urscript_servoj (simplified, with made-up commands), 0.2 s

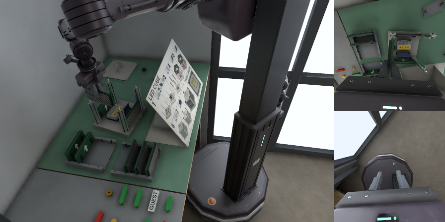R joints -2 15 -128 26 11 -15 -146, -40 -258 592, 0 0 -100, -100 0 0, 40. L joints 49 102 -77 110 -62 -1 123, 290 504 1054, 0 0 -100, 43 -90 0, 11. Torso joints 940. Base. Camera -521 695 1724, 59 -37 -72, -59 -80 -8
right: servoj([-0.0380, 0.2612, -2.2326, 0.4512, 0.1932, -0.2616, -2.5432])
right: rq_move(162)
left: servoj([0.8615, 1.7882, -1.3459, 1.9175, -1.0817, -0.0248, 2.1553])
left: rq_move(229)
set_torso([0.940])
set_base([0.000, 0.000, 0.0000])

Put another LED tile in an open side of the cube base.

left: servoj([0.8443, 1.7416, -1.3682, 1.8957, -1.0481, -0.0520, 2.2460])
left: rq_move(255)
set_base([0.000, 0.000, -0.0001])
